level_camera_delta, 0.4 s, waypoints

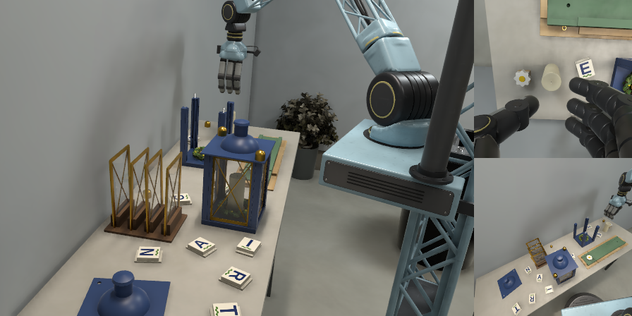R 9 436 1791, 0 100 -1, -20 -1 -98, 37, tips 0 -31 176, 30 29 178, 0 29 178, -30 29 178. Camera 651, 3 38 92, 100 -7 0

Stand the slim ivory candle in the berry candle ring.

R501579505501500500521t500492500i500506500m500506500r500506500
